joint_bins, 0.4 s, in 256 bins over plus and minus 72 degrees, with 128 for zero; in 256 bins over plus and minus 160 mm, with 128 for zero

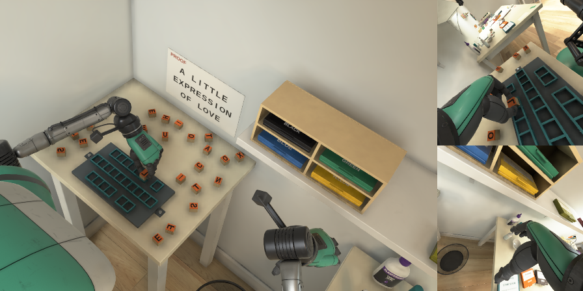R joints 82 30 -64 102 -132 95 -120, 543 -54 273, 0 0 -100, 100 0 0, 96, tips 15 -12 123, 21 106 124, 4 106 125, -13 107 122, -28 104 102. L joints -3 52 15 91 89 -84 -74, 391 424 37, 0 -1 -100, -42 91 -1, 6, tips 15 -33 124, 16 -63 125, 6 -45 63, -10 -43 55, -22 -42 51. Torso joints 280. Base. Camera 132 -235 1060, 39 50 -77, 87 -47 13

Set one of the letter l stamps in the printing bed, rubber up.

128 128 128 128 128 128 128 255 128 128 128 128 128 128 128 128 128 128 128 128 128 128 128 128 128 128 127 128 128 128 0 128 130 129 127 126 129 128 128 128 128 128 128 128 128 128 128 128 128 128
